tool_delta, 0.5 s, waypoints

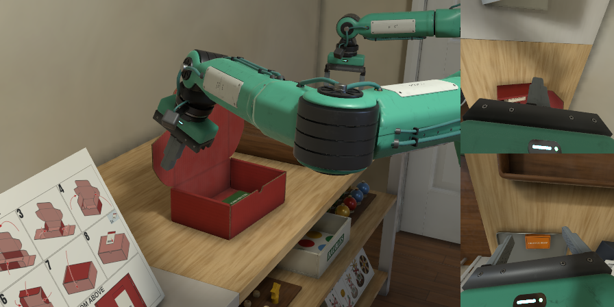R 368 549 2055, -1 100 2, -96 -2 26, 94. L -108 461 1186, -36 90 23, -76 -43 50, 0. Base. Camera 664, 1 35 94, 100 -2 0

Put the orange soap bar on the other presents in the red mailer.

R427487531502502518500 L500500500 B500500500
